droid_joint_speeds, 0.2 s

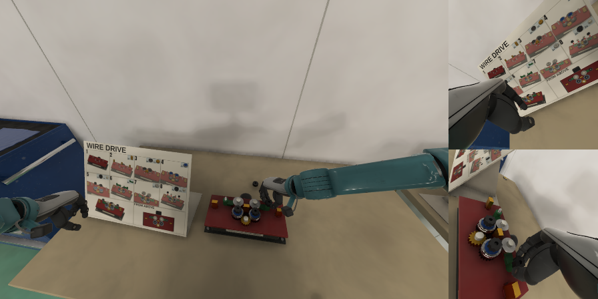R joints 103 54 -128 121 37 -41 72, 450 -205 104, 0 0 -100, 92 38 0, 17, tips 15 29 124, 24 62 125, 6 61 125. L joints 65 89 -76 128 51 -53 53, 411 371 164, 0 0 -100, -100 1 0, 9, tips 15 -29 125, 15 -64 125, 6 -44 74. Torso joints 379. Base. Camera 131 -9 598, 79 -9 -61, -11 -99 0

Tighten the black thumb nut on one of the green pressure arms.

[-0.32, 0.00, 0.40, 0.10, -0.14, -0.59, 0.45, 0.97, 0.000, 0.000, 0.000, 0.000, 0.000, 0.000, 0.000, 0.000, 0.000, 0.01, 0.00, 0.01, 0.00, 0.01, -0.01, -0.01, 0.90, 0.000, 0.000, 0.000, 0.000, 0.000, 0.000, 0.000, 0.000, 0.000, -0.003, 0.000, 0.000, 0.00]
